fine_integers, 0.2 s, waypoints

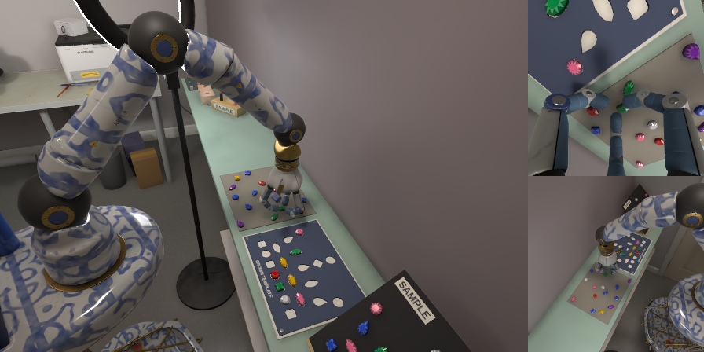R 520 -146 870, -1 0 -100, 1 100 0, 23, tips 0 -19 133, 17 9 133, -17 10 132. Base. Camera 43 -568 1467, 55 58 -60, 73 -68 1
51953,-14562,86960,-115,-31289,39,2267,0,-1940,13271,1697,934,13251,-1651,986,13226,0,0,0

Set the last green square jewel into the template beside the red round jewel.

53877,-12212,86495,1805,-31264,-32,2385,0,-1899,13271,1660,938,13229,-1687,1036,13206,-7,0,1
